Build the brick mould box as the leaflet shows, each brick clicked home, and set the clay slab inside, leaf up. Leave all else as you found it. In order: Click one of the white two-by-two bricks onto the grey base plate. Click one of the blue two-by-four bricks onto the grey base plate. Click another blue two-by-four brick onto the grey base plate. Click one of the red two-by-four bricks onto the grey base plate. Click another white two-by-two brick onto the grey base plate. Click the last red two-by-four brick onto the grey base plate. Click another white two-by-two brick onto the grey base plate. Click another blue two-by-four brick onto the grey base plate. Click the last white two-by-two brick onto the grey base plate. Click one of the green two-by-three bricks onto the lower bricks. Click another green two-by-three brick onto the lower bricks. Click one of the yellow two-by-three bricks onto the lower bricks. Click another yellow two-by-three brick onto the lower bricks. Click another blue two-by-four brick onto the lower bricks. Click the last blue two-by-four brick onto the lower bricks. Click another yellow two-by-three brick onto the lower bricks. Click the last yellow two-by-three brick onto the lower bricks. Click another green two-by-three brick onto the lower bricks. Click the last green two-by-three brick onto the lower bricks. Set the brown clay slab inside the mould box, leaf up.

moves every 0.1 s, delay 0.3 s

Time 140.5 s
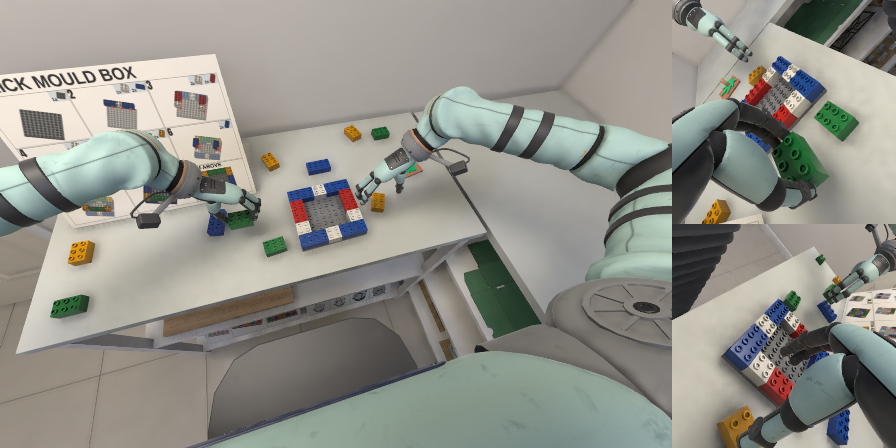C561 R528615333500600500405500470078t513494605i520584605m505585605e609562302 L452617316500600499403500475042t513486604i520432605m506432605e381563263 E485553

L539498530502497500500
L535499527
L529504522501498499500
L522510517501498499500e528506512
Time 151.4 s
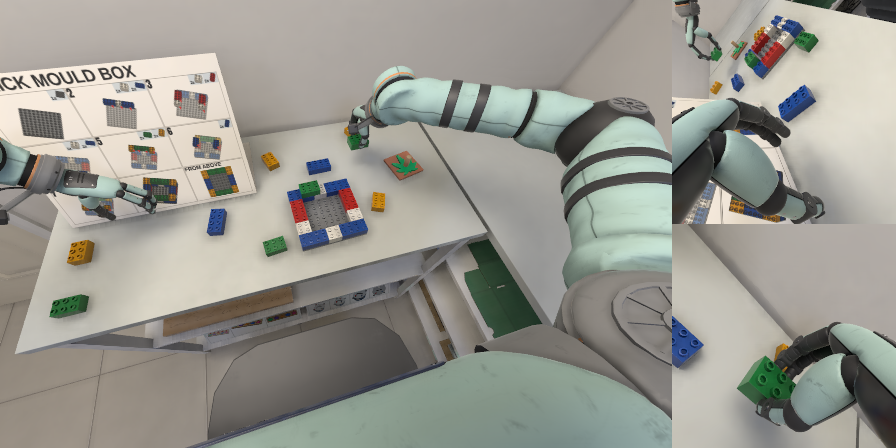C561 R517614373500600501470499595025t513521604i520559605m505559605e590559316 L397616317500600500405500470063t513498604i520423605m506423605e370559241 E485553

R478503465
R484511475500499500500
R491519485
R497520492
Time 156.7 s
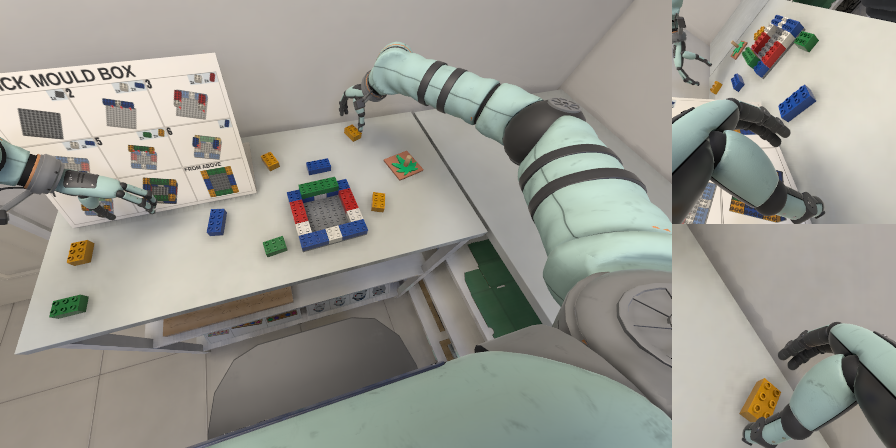C561 R514617398500600499445501583066t512500604i520579605m505578605e576563322 L397616317500600500405500470063t513498604i520423605m506423605e370559241 E485553

R501510500 L501498499
hold
hold
hold
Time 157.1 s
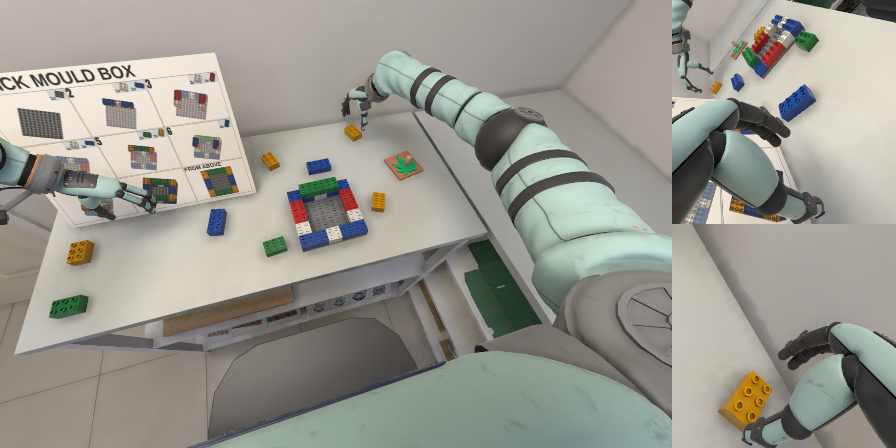C561 R516623404500600500441500581066t512500604i520579605m505578605e567567323 L397616317500600500405500470063t513498604i520423605m506423605e370559241 E485553

hold
hold
hold
R500498497
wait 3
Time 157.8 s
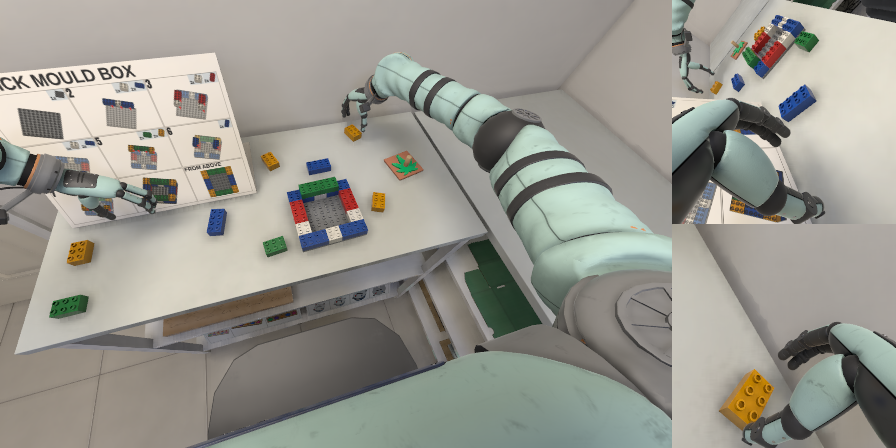C561 R516624404500600500441500581066t512500604i520579605m505578605e566568323 L397615317500600500405500470063t513498604i520423605m506423605e370559241 E485553

R502506499t500502500m500499500
R502513499t501508500i500497500m500496500
R502514498t500503500i500498500m500497500
R501514498t500505500i500497500m500497500
R500510498t500514500i499492501m500492500
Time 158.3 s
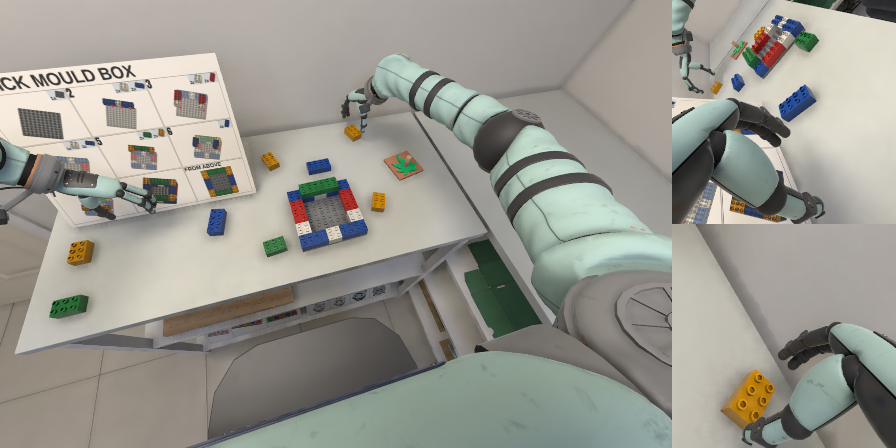C561 R516625404500600500441500581065t512500604i520579605m505578605e566569322 L397615317500600500405500470063t513498604i520423605m506423605e370559241 E485553

R501505498t500505500i500495500m500495500
R501502498t500504500i500496500m500495501
Rt500498500i500498500m500500501
Ri500496500
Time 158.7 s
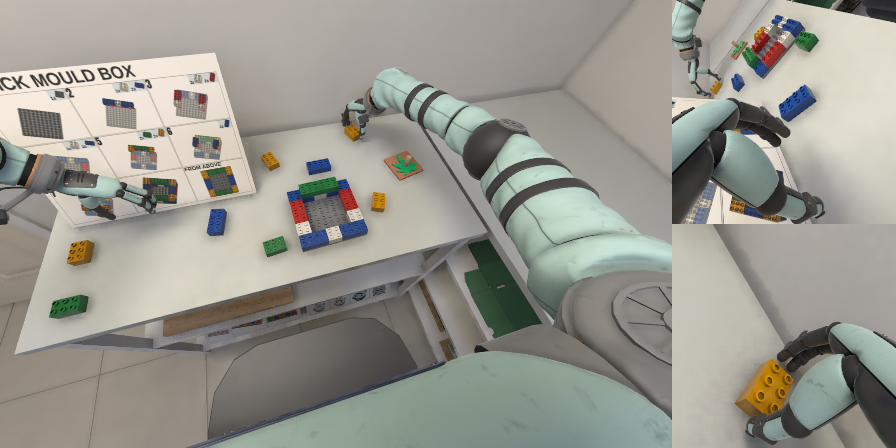C561 R517632404500600500441500581054t513508605i520575606m505574605e564572322 L397615317500600500405500470063t513498604i520423605m506423605e370559241 E485553

Rt500499500m500501500
Ri500496500
R501496498t500507499i500498499m500496499
R501487498500501500500t501520497i499493499m500490498
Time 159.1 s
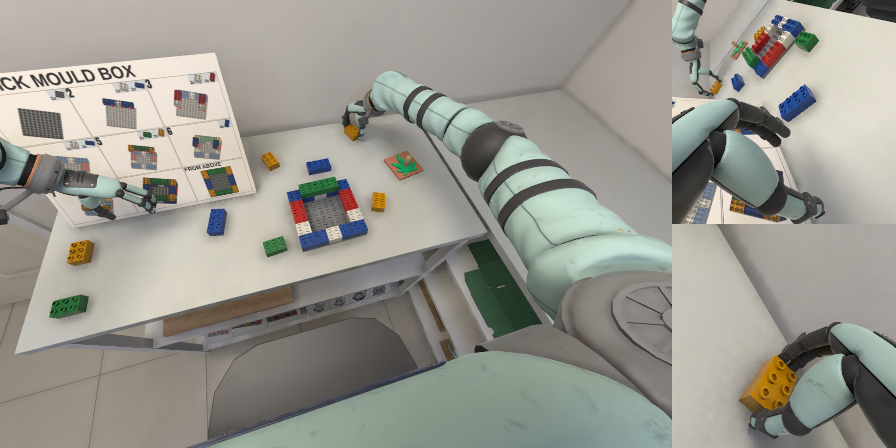C561 R517633404500600500441500581047t513511605i520570606m505571606e564573322 L397615317500600500405500470063t513498604i520423605m506423605e370559241 E485553

R500477497t503531492i499487498m500485496e507486503
R500469491500503500500t503530492i499485498m500486496e517481502
R499466482500505500500t503531491i499482497m500483496
R497470467500506500500
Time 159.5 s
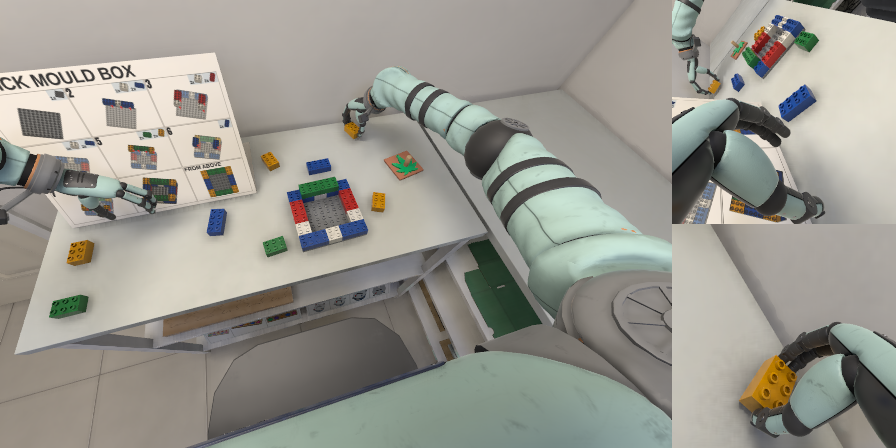C561 R516629404500600500442500581043t513513604i520568605m505569605e565572322 L397615317500600500405500470063t513498604i520423605m506423605e370559241 E485553

R496478453500507500500
R495487447499508500500m499484496
R494495445499508501500
R493499444499507501500
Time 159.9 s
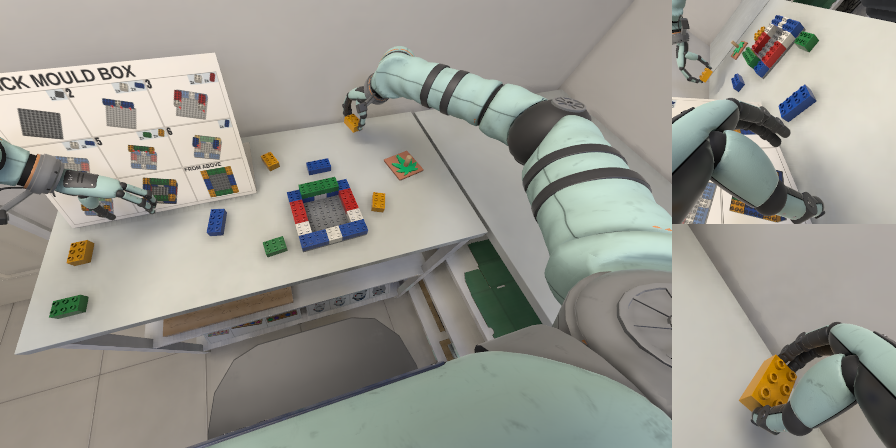C561 R515617393500600501448499586041t513513604i520567605m506568605e577562321 L397616317500600500405500470063t513498604i520423605m506423605e370559241 E485553

R494499444499507500500
R494499447499507500500
R494501451499507500500
R496508462499506500500
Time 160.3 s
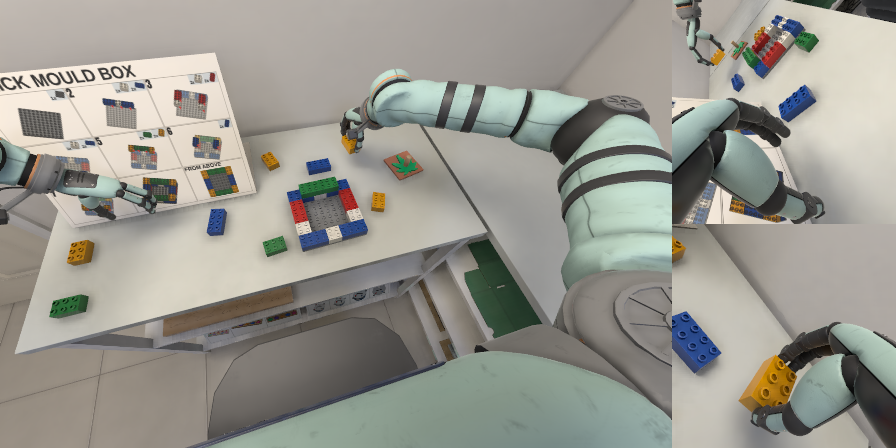C561 R512615369499600501459499591041t513513605i520567605m506567605e589559317 L397615317500600500405500470063t513498604i520423605m506423605e370559241 E485553

R497516474499504499500
R499519486
R500517496499501500500
R501510499
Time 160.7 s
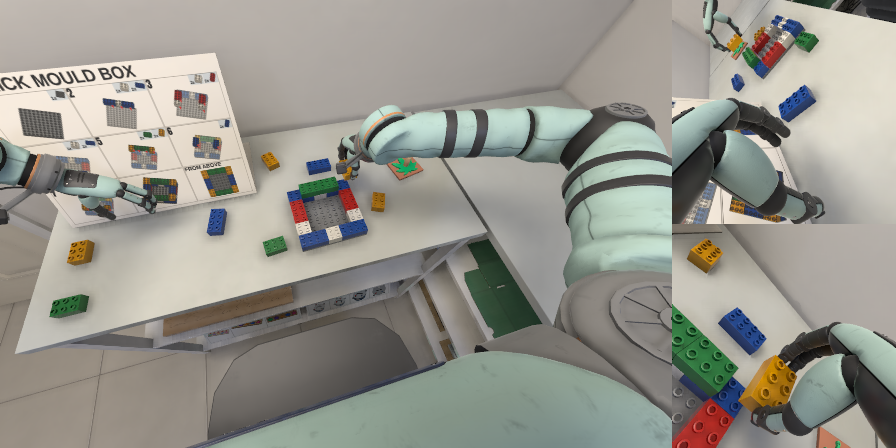C561 R510618351499600501468499595041t513513605i520567605m506567605e592560316 L397615317500600500405500470063t513498604i520423605m506423605e370559242 E485553

hold
R500499499
hold
hold
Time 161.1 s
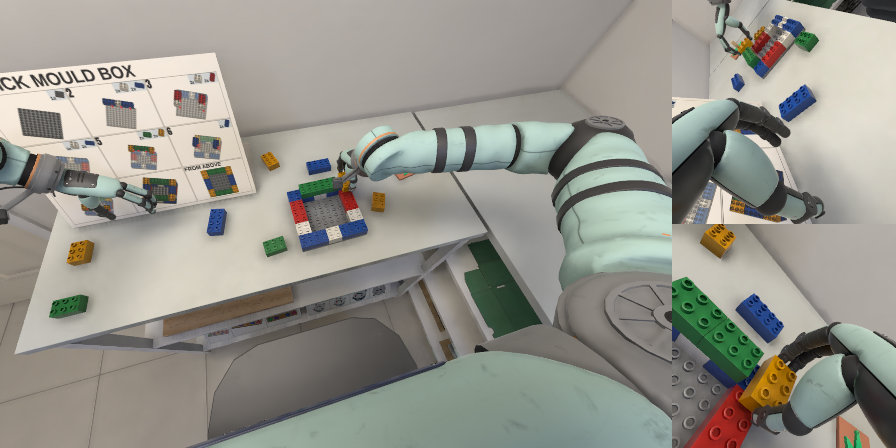C561 R510624349500600500469500595041t513513605i520567605m506567605e590565315 L397616317500600500405500470063t513498604i520423605m506423605e370559241 E485553

hold
hold
R501499500
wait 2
R497499497e495498503
R495500496
R496499498500501499500
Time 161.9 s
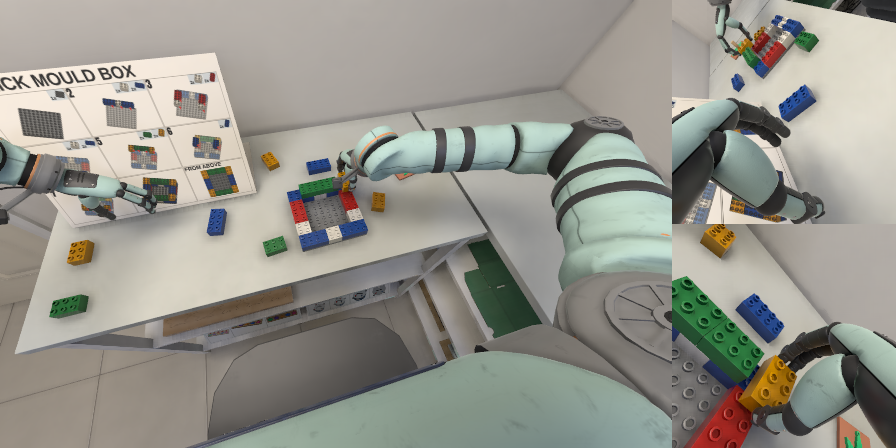C561 R510624349500600500469500595041t513513605i520567605m506567605e590565315 L397615317500600500405500470063t513498604i520423605m506423605e370559241 E485553

R499500499
R500501499500500500500
R501501499
R501501499
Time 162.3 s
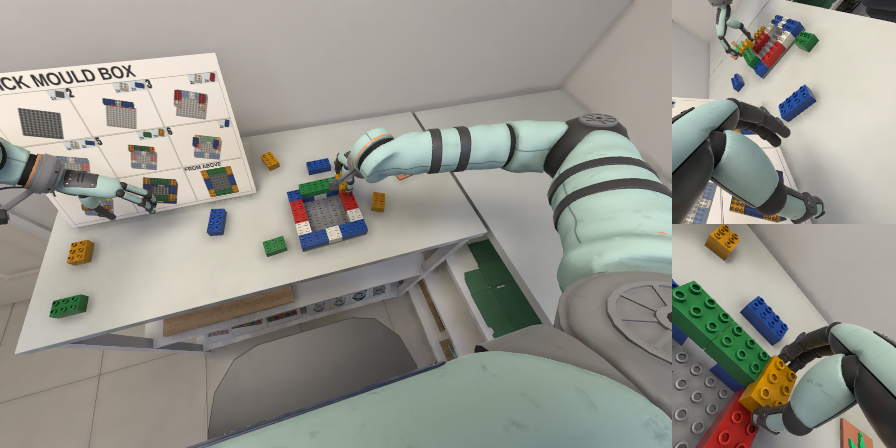C561 R508625348500600500469500595041t513513605i520567605m505567605e588564316 L397615317500600500405500470063t513498604i520423605m506423605e370559241 E485553

R501502499
R501503499
R501506499t504531490i498484497
R501510499
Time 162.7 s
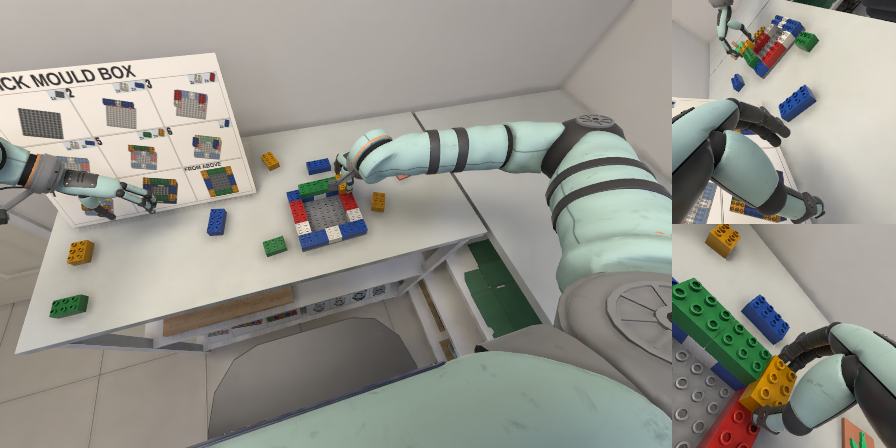C561 R508626349501600500470500595041t513513605i520567605m505567605e588565316 L397615317500600500405500470063t513498604i520423605m506423605e370559241 E485553

R501512499
R501510499
Rt503531491
hold
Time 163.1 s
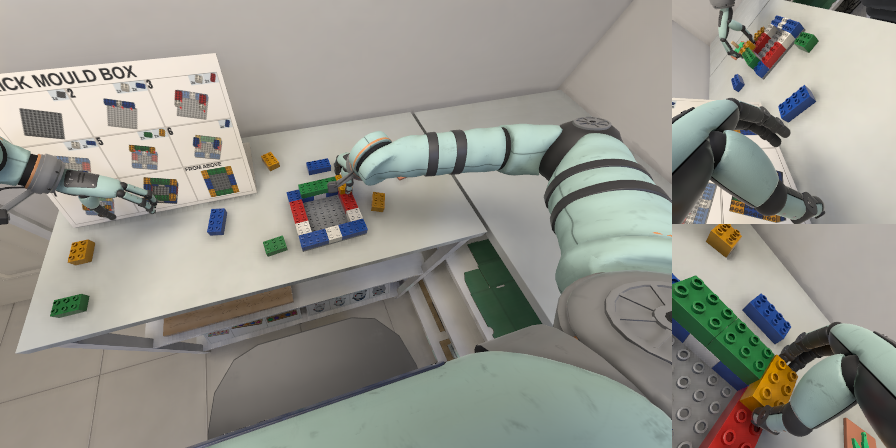C561 R508626349500600500470500595041t513513604i520567605m505567605e588566317 L397616318500600500405500470063t513498604i520423605m506423605e370560242 E485553

hold
R502504499t501516497i500492499m500492498
R502499499t501500500i500500501m500500501
R501498499t500499500i500501500m500501500
R501497499t500499500i500502500m500501500
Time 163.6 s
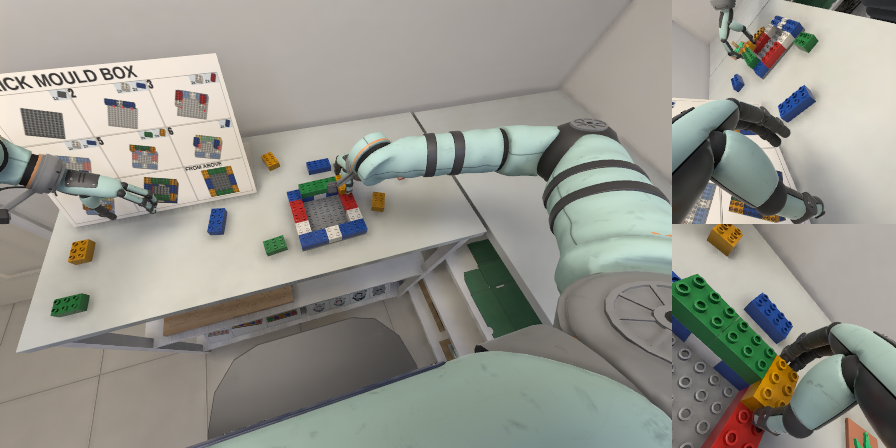C561 R508627350501600500470500595041t512513604i520567605m505567605e588567317 L397616318500600500405500470063t513498604i520423605m506423605e370560243 E485553

R501496498t500499500i500502500m500502500
R501493498t500498500i500503500m500503500
R501486499t500491500i500508500m500509500
R499480500t500491500i500508500m500509500
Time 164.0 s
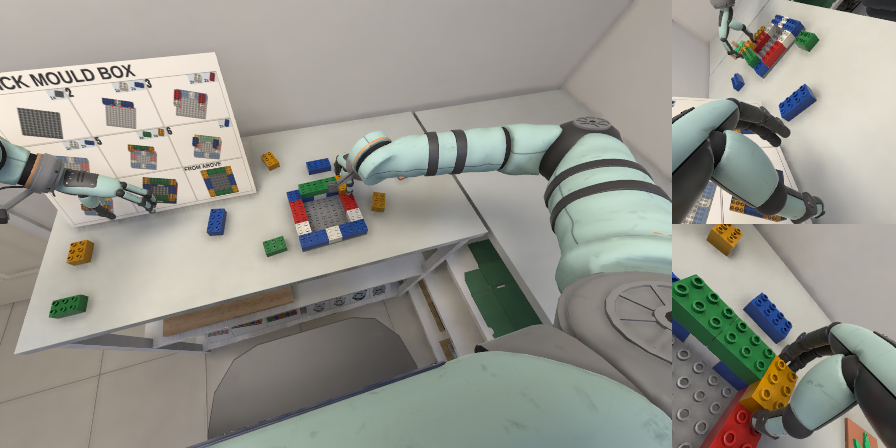C561 R508626348501600500470500595046t512510604i520569605m505569605e588566316 L397615317500600500405500470063t513498604i520423605m506423605e370559241 E485553

R490479504500498500500i500505500m500506500
R479481510500495500500t501498500i500501500m500501500
R467488515500493500500t501498500i500501500m500501500
R459495518500493500500
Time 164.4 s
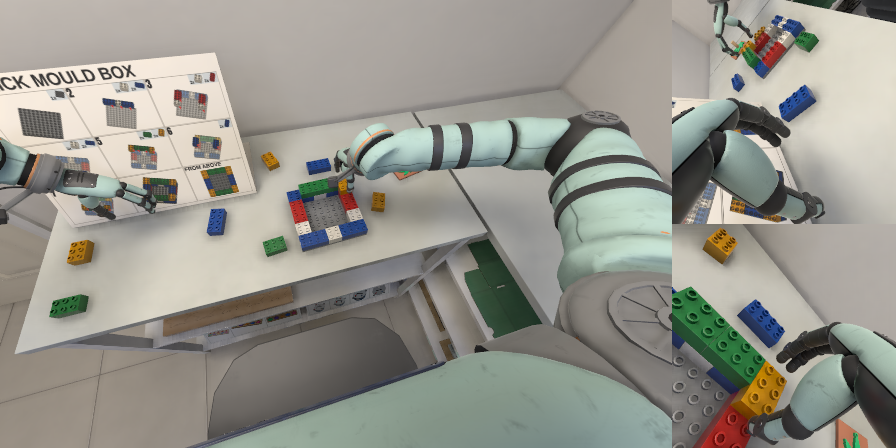C561 R508621348501600500470500595059t512504604i520576605m505576605e588563317 L397615317500600500405500470063t513498604i520423605m506423605e370559241 E485553

R455498520500493501500
R453498521501492501500
R454498520501492501500
R455498520501493501500e454502504
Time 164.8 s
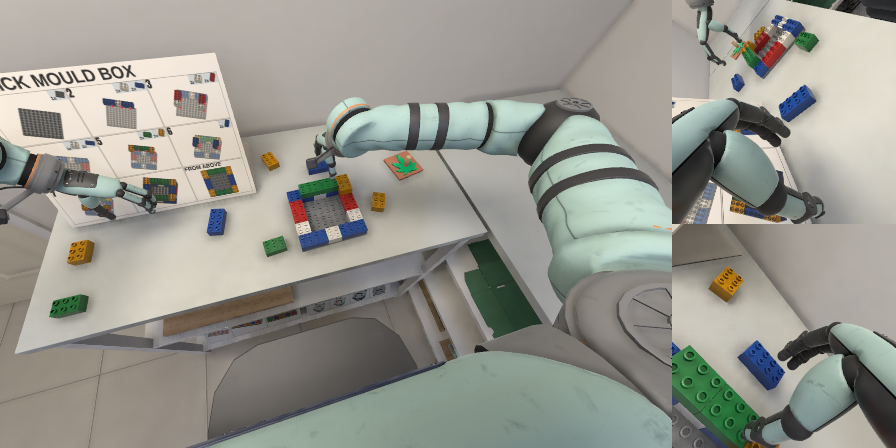C561 R494617355501600499461501592065t513501604i520578605m505579605e577562322 L397615317500600500405500470063t513498604i520423605m506423605e370559241 E485553

R457498520501493501500e454501501
R461500518501493501500e456503497
R468505514502494501500e461505495
R476510510502495501500
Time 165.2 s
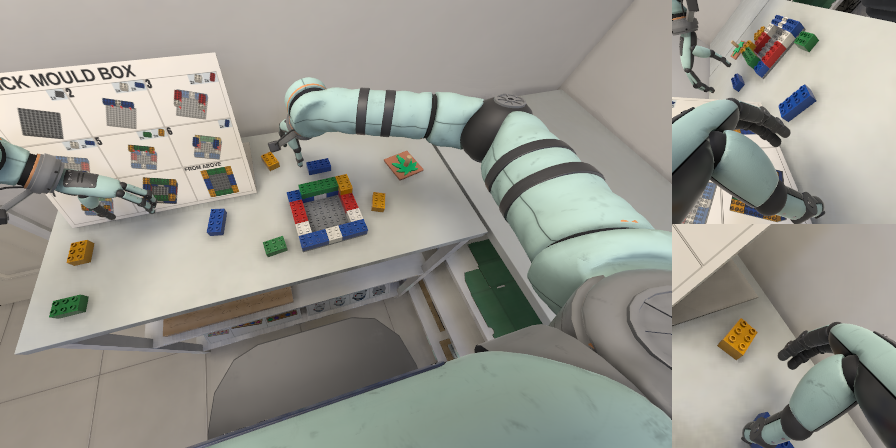C561 R474616364501600499451501587065t513500604i520578605m505579605e557564324 L397615317500600500405500470063t513498604i520423605m506423605e370559241 E485553

R487514506501497501500
R496515502501498501500
R500510500501499501500
hold
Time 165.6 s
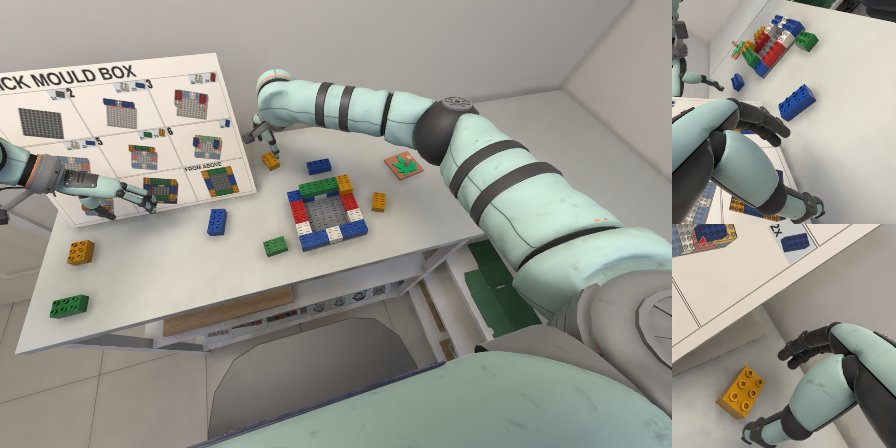C561 R459619371501600500443501582065t513500604i520578605m505579605e541565323 L398616317500600500405500470063t513498604i520423605m506423605e370559241 E485553

hold
hold
hold
hold
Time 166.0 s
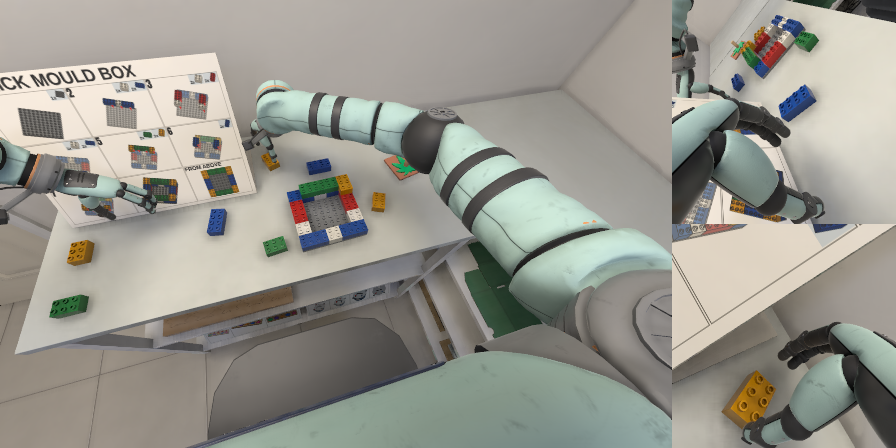C561 R457624372500600500441500581065t513500604i520578605m505579605e538568322 L398615317500600500405500470063t513498604i520423605m506423605e370559241 E485553

R502498499
hold
R502498499
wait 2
R502506499t500503500i500498500m500497500
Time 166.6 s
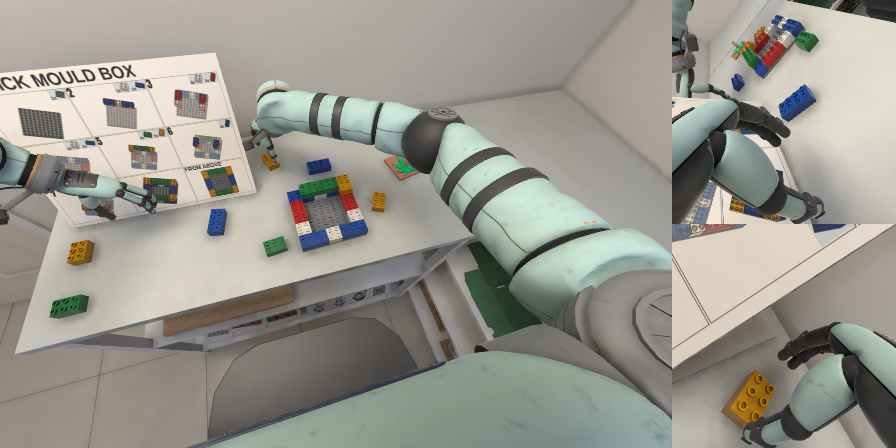C561 R457624372500600500442500581065t513500604i520578605m505579605e538568322 L397616317500600500405500470063t513498604i520423605m506423605e370559241 E485553

R503513499t500505501i500499500m500498500
R503515500t500512501i500496501m500495500
R502515499t500504500i500496500m500496500
R501510499500501500500t500503500m500495500
R501505499t500502499m500495500
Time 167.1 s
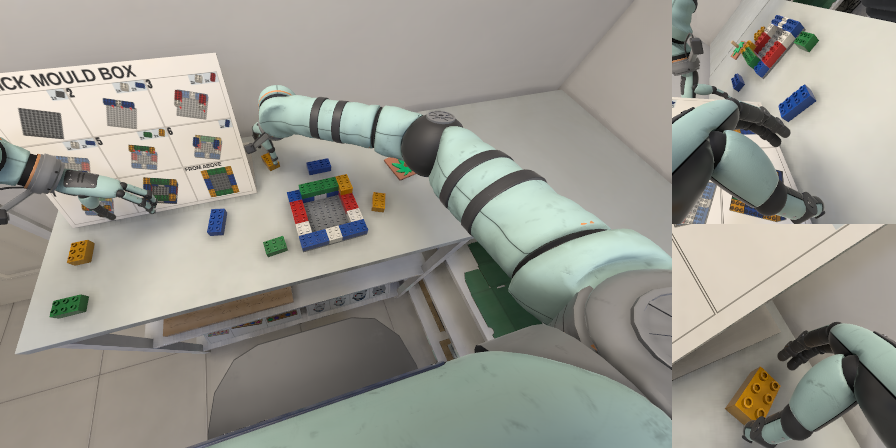C561 R458627372500600500442500581062t513502604i520577605m505577605e538570321 L397616317500600500405500470063t513498604i520423605m506423605e370559241 E485553

Rt500503500i500497500m500495500
Rt500504500i500496500m500495500
Rt500504500i500496500m500495500
Rt500504500i500496500m500498500
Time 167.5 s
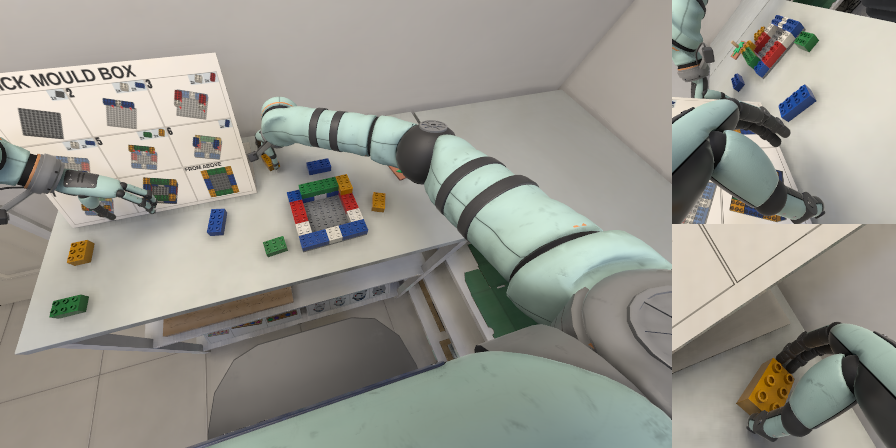C561 R458632372500600500442500581052t513508605i520573606m505573605e537572320 L397616317500600500405500470063t513498604i520423605m506423605e370559241 E485553

Rt499499500i500496500m500501500
R501497499i500495500m500501500
R501489498t500511499m500494499
R502479497t502524495i499491498m500488497
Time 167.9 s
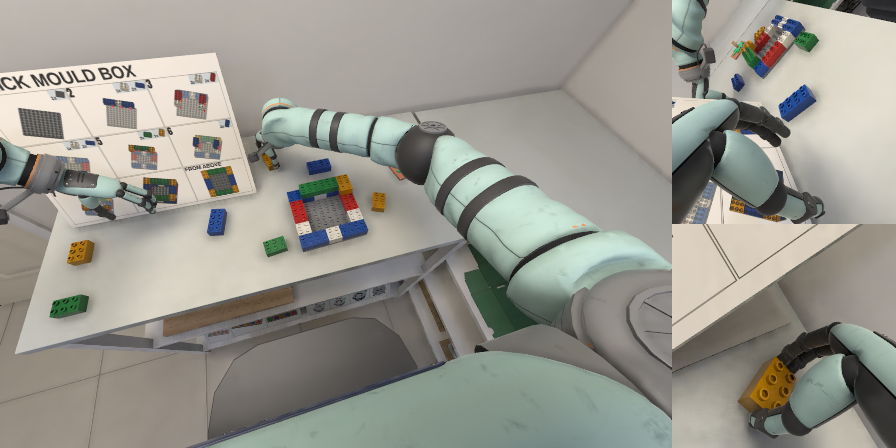C561 R458632372500600500442500582045t513511605i520569606m505568605e537573320 L397616317500600500405500470063t513498604i520423605m506423605e370559241 E485553

R505472493500503500500t503534491i499487498m500484496
R508468487500506500500t503531491i499486497
R514472475500508500500t503532490i499483497m499483495e521485507
R520479463500509500500t503531491
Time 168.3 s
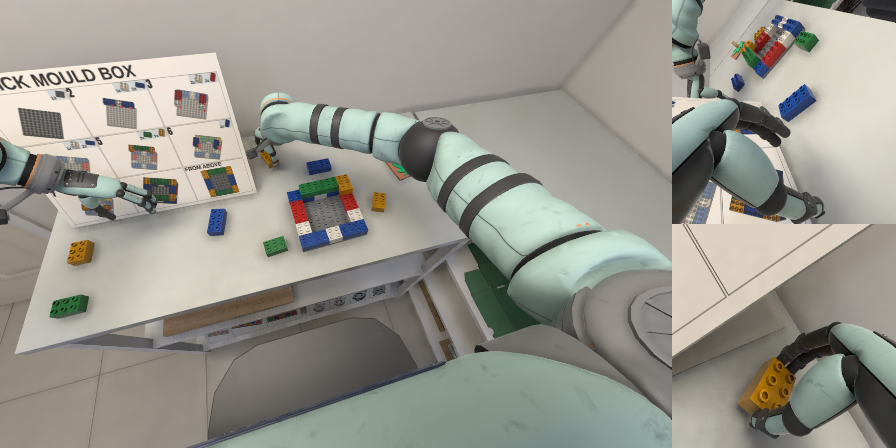C561 R458629372500600500442500582044t512511605i520567606m505568605e538571321 L398616317500600500405500470063t513498604i520423605m506423605e370559241 E485553

R524488457499509500500
R525495455499509500500
R524498457499509499500
R522500461499508499500
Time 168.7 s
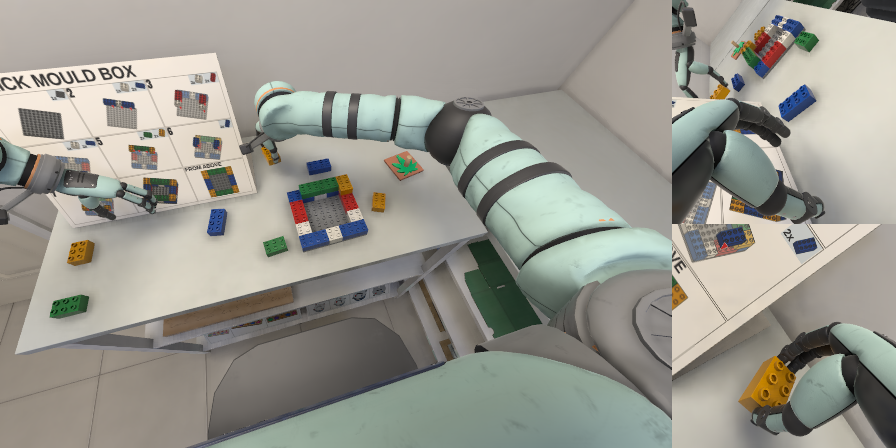C561 R462618364500600501450499587041t513513604i521567605m505567605e548565324 L397616317500600500405500470063t513498604i520423605m506423605e370559241 E485553

R516507469499507499500
R511514478499506499500
R507517488e500508498
R503516496
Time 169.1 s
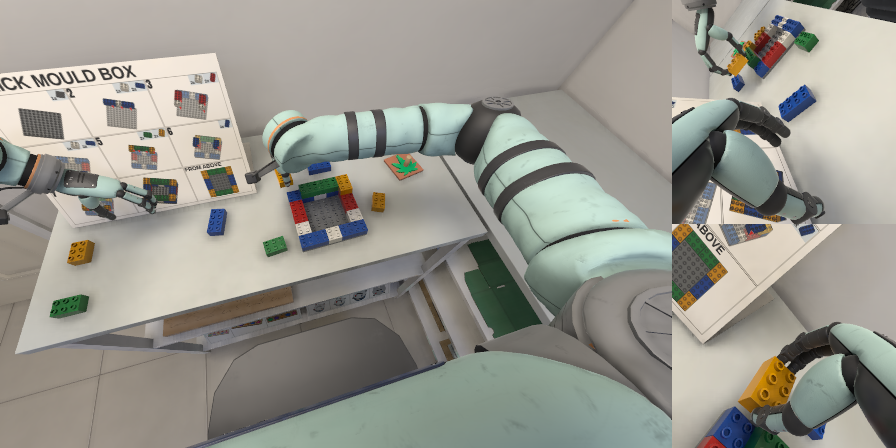C561 R472616346499600501462499593041t513513605i521567605m505567605e557565324 L397616317500600500405500470063t513498604i520423605m506423605e370559241 E485553

R501509499
hold
hold
hold
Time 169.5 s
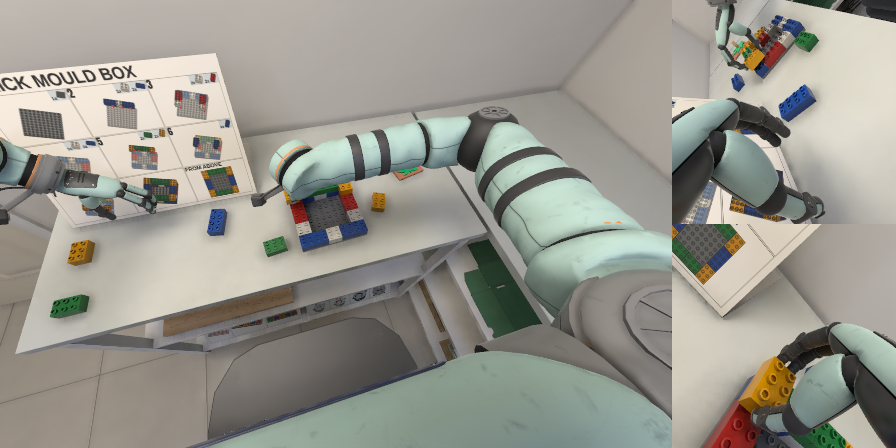C561 R476623338500600500469500595041t513513605i521567605m505567605e558569323 L397616317500600500405500470063t513498604i520423605m506423605e370559242 E485553

R505499501
R508499502500501499500
R506499501
R503500500
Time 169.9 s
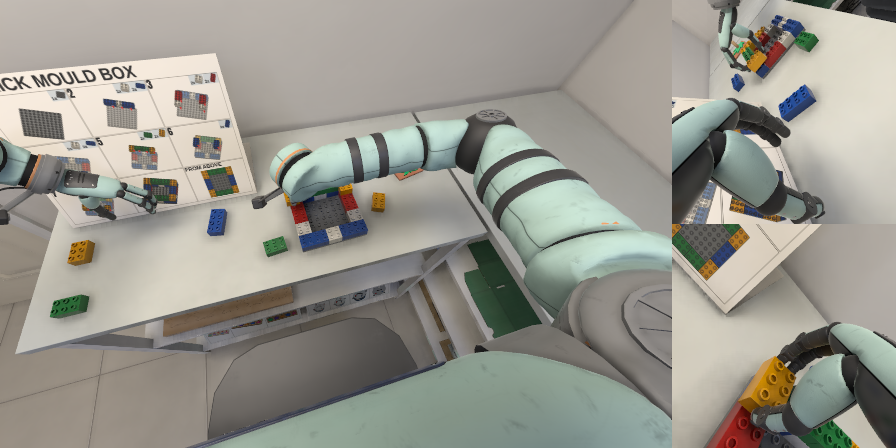C561 R476624338500600500469500595041t513513605i521567605m505567605e558569323 L397616317500600500405500470063t513498604i520423605m506423605e370559241 E485553

hold
R501501499
R501501499
R501501500
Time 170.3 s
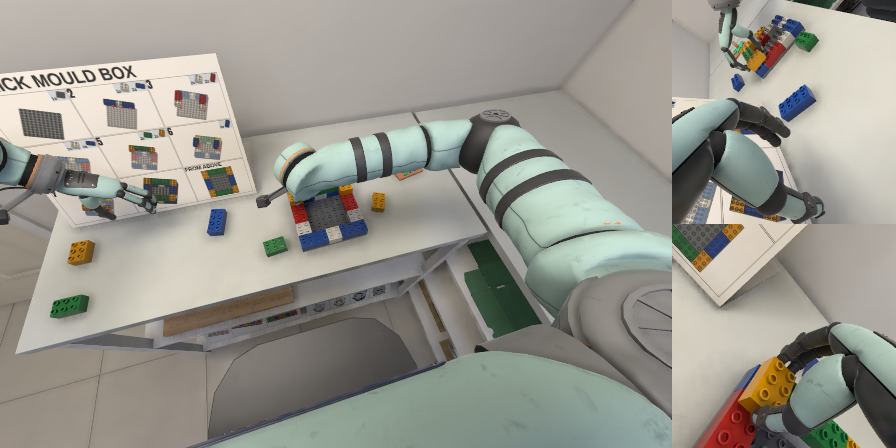C561 R478625339501600500469500595041t513513605i521567605m505567605e559569323 L397616317500600500405500470063t513498604i520423605m506423605e370559241 E485553

R501504500t504532490i498484497
R501507499
R501510499
R502512500
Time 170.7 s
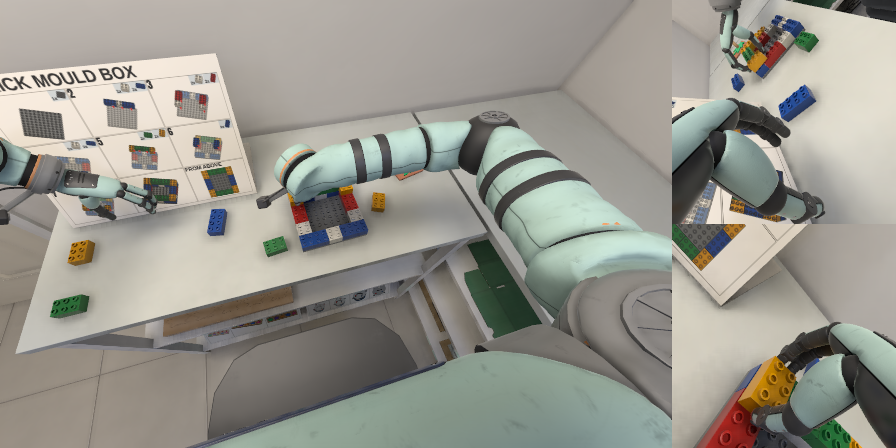C561 R478625339501600500469500595041t513513605i521567605m505567605e559570323 L397616317500600500405500470063t513498604i520423605m506423605e370559242 E485553

R502510499
R502509499t502532490m500484496
hold
hold
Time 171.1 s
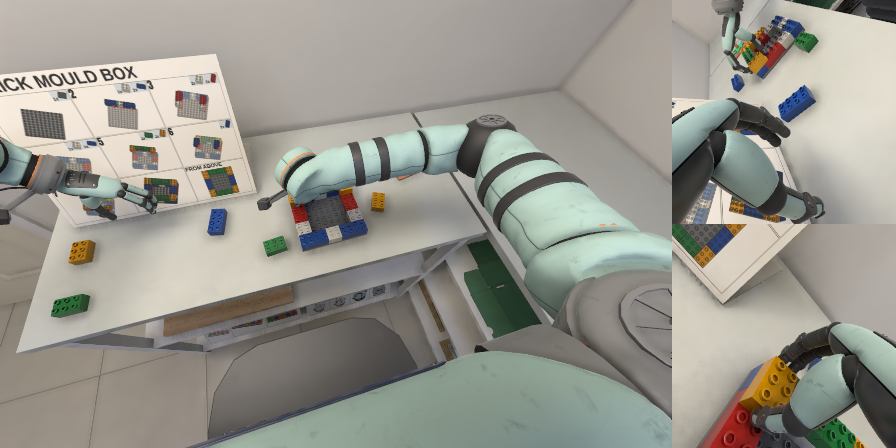C561 R478627340501600501469499595041t513512604i520566605m505566604e559571324 L397616318500600500405500470063t513498604i520423605m506423605e370560243 E485553

R502503499t501517497i499492499m500492499
R502498499t501500500i500500501m499500500
R502498499t500499500i500501500m500501500
R502497499t500499500i500502500m500501500
R502496498t500499500m500502500
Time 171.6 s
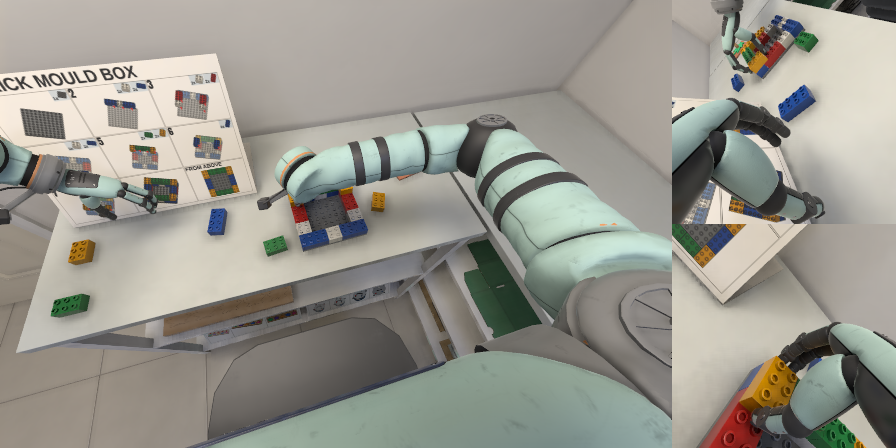C561 R478627340501600501469500595042t513512604i520567605m505567604e559571324 L397616318500600500405500470063t513498604i520423605m506423605e370560243 E485553

R501493498t500498500i500503500m500502500
R501487499t500491500i500508500m500509500
R502481501i500509500m500510500
R505482510t500494500i500505500m500507500
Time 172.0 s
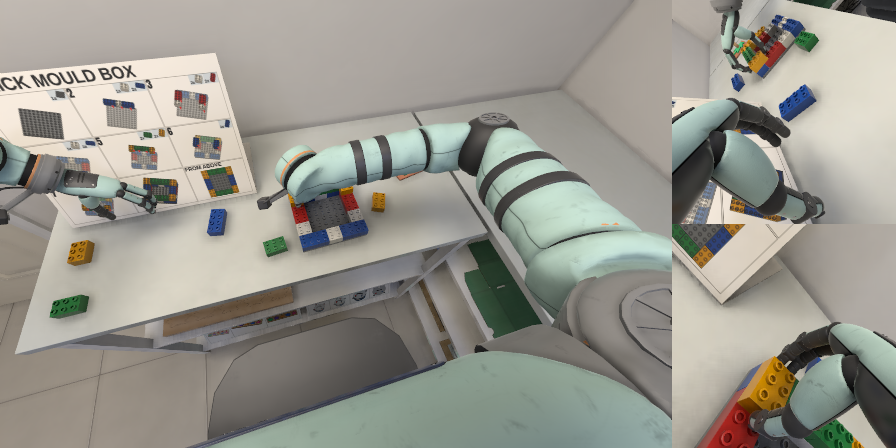C561 R478626339501600500469500595047t513509604i520569605m505569605e559570323 L397616317500600500405500470063t513498604i520423605m506423605e370559241 E485553

R511486522t500504500i500496500m500496500
R516492532t500507500i500497500m500496500
R519496539t500517500i500493500m500492500
R519498539500501501500t500503500i500497500m500497500e513495499
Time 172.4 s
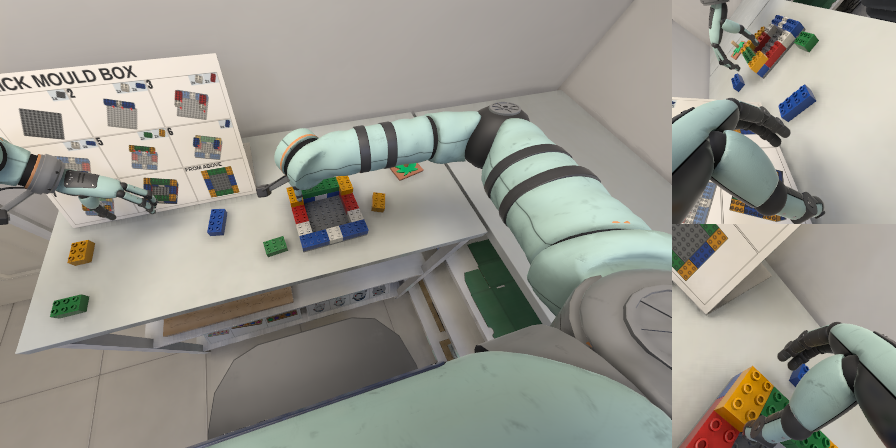C561 R480619342501600500469500595063t513502604i520577605m505578605e561567324 L397616317500600500405500470063t513498604i520423605m506423605e370559242 E485553

R518499536t500508500i500495500m500495500
R516502531501500501500t500495500i500499500m500500501
R513506525i500501500
R508510515
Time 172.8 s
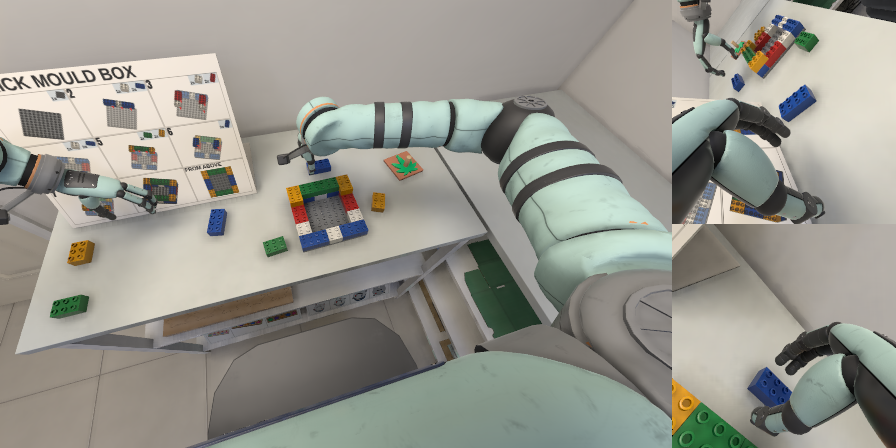C561 R487618359501600499470501595045t513513604i520570605m505571605e567564324 L397616317500600500405500470063t513498604i520423605m506423605e370559241 E485553

R504513505i500501500
R502509501
hold
hold
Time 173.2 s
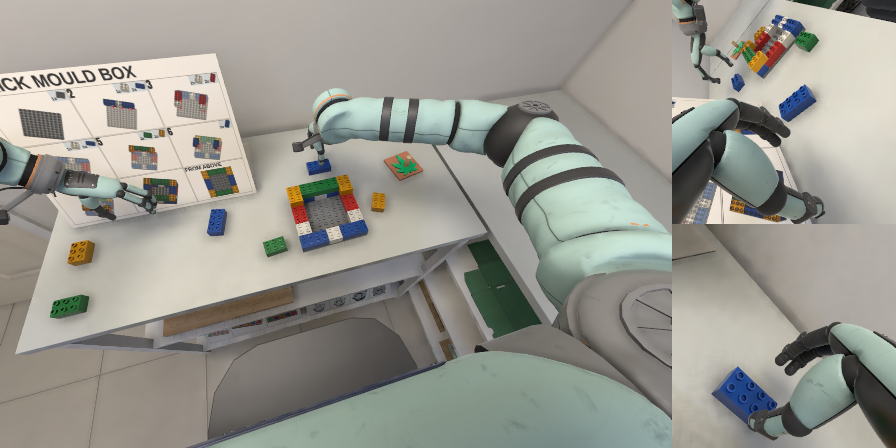C561 R491621368500600500470500595049t513509605i520570605m505571606e569565323 L397616317500600500405500470063t513498604i520423605m506423605e370559241 E485553

hold
R501505499t500501500m500499500
R501513500500501500500t500508500i500496500m500496499
R500516500t500502500i500498500m500497500
R500515499t500504500i500498500m500497500
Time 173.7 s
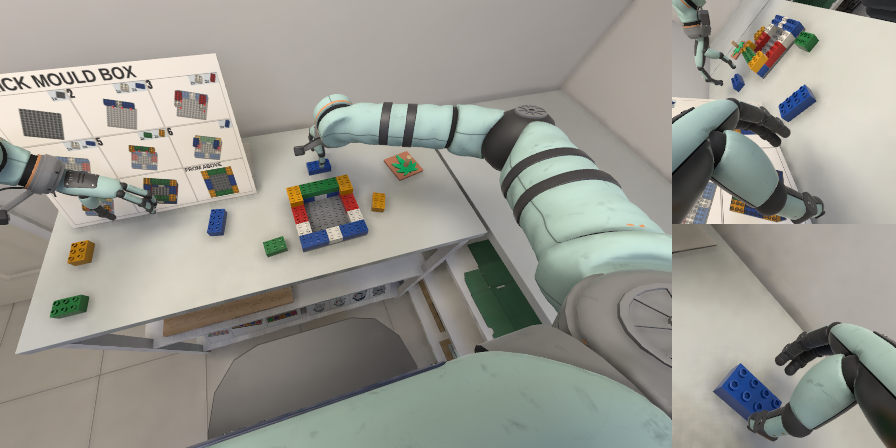C561 R491624369500600500470500595050t513508604i520571605m505571606e569567323 L397616317500600500405500470063t513498604i520423605m506423605e370559241 E485553

R501510499t501513498i499493499m500493499
R501505498t500504500i500495500m500495500
Rt499504500i500495500m500495500
R501500499t499501500i501496500m500496500
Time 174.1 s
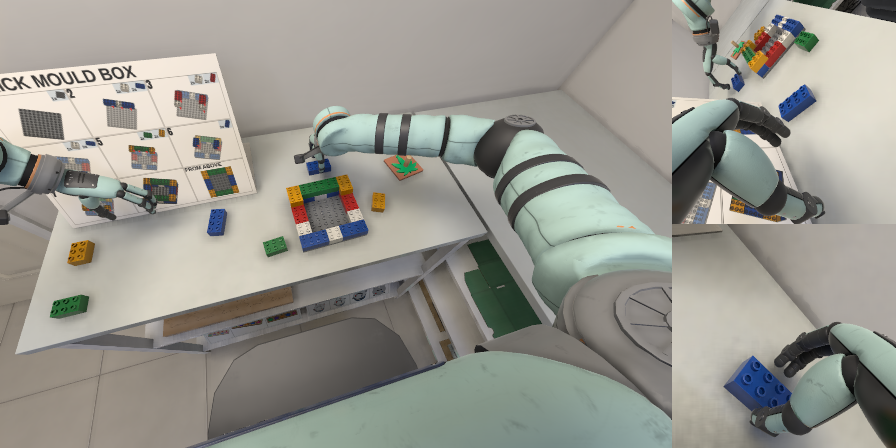C561 R491631369500600500471500596043t513512605i520568605m505568605e568570322 L397616317500600500405500470063t513498604i520423605m506423605e370559241 E485553

Rt499503500i500495500m500495500
Rm500495500
Rt500502500i500499500m500499500
R501497499t501514497i499494499m500494498
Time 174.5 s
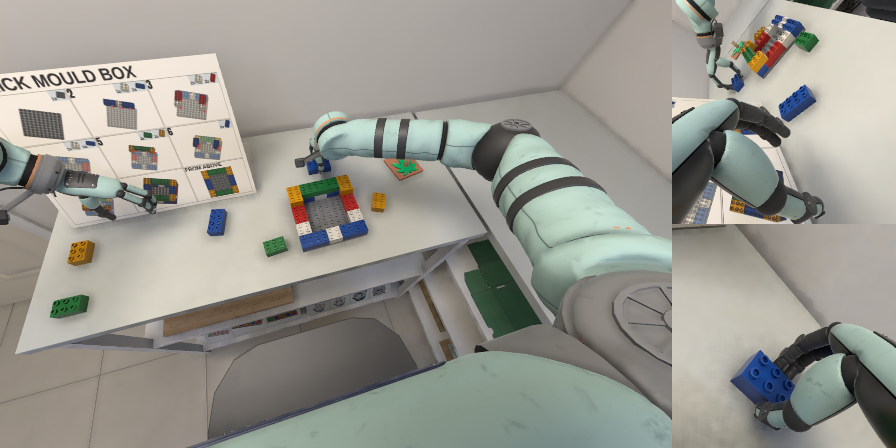C561 R491632369500600500471500596031t513518604i520562605m505562605e568572322 L397616317500600500405500470063t513498604i520423605m506423605e370559241 E485553

R501489499500498500500t503526491i499489497m500489495
R501480499500496500500t503530488i498486496m500486494
R501477497500490500500t503528489
R500477494500484500500t503528489i498484495m499484494
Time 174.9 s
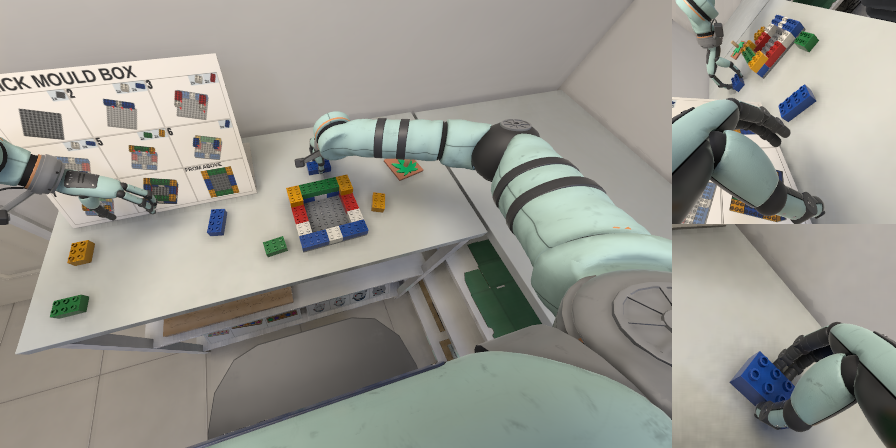C561 R491632369500600500471500596029t512518605i520560605m505560606e568572322 L397616317500600500405500470063t513498604i520423605m506423605e370559241 E485553

R499479490500482501500t503528489e511485501
R499481486500481501500i499484496
R498485483500481500500
R498489482500483500500
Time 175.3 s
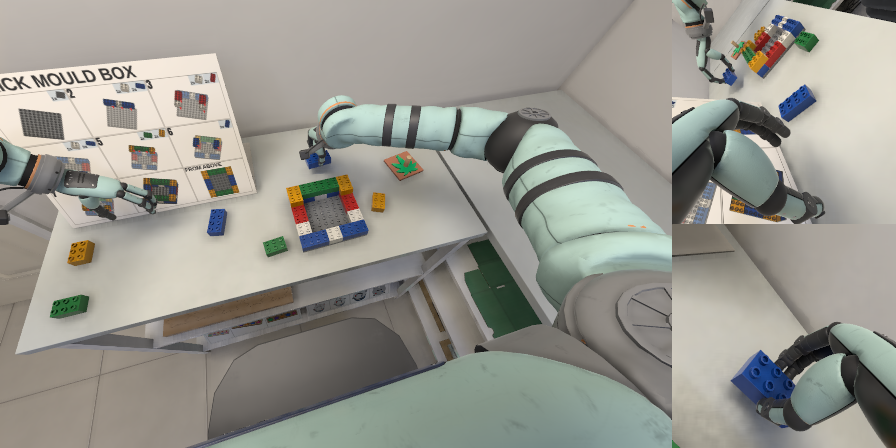C561 R491624367500600500457500590025t513521604i519560605m505559605e571566322 L397616317500600500405500470063t513498604i520423605m506423605e370559241 E485553

R499493488499490500500
R500497495499496500500
hold
hold
